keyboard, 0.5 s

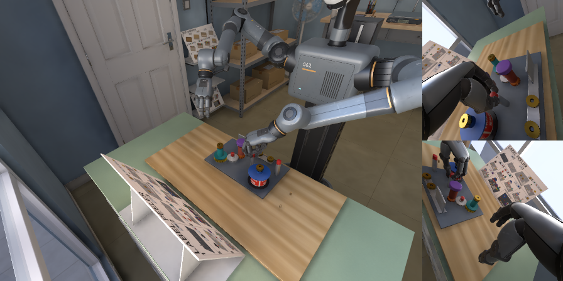R -47 494 817, 0 100 0, -23 0 -97, 74, tips 17 2 124, 28 92 125, 6 92 125, -13 40 66. L 129 567 596, -6 100 2, 99 7 -12, 6, tips 16 -35 123, 25 -58 124, 6 -57 123, -14 -43 56. Base. Camera 662, -4 64 77, 100 6 0

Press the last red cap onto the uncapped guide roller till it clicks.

R> x1 L> r14 x6 thumb 1 0 1
